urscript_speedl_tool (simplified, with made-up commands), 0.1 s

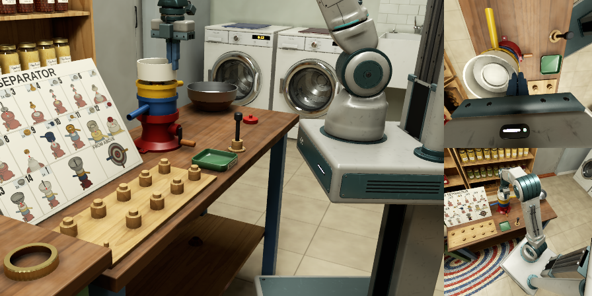R -127 211 1237, 1 100 1, 91 0 -41, 1. Base. Camera 451, 1 34 94, 100 -3 0

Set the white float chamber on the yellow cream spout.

speedl(in_tool([-0.009, -0.008, 0.011, 0.00, 0.00, 0.00]), a=5)
rq_move(255)
set_base([0.000, 0.000, 0.00])
